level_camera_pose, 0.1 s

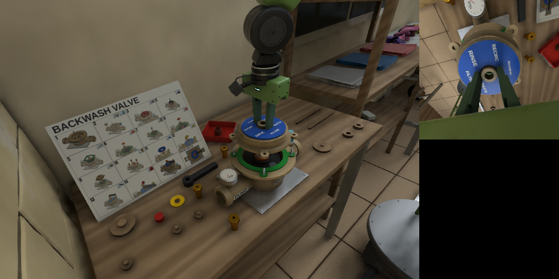R 112 330 517, 0 100 0, -61 0 79, 31. Base. Camera 529, -6 57 82, 99 11 0
R528582379500600500439500579031 B500500500

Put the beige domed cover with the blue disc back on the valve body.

R528585379500600500439500580018
